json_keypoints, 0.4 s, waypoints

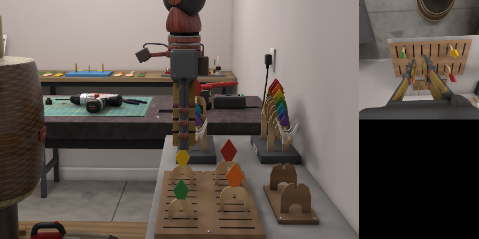R 552 -280 143, 0 1 -100, 3 100 1, 18. Camera 527 -1311 382, 2 98 -19, 100 -2 0
{"arm": {"points": [552.1, -280.8, 263.3, 551.7, -298.7, 143.2, 552.9, -260.7, 143.5]}}

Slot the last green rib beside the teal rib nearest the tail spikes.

{"arm": {"points": [545.5, -347.1, 233.3, 544.6, -366.6, 113.4, 545.8, -328.6, 113.3]}}
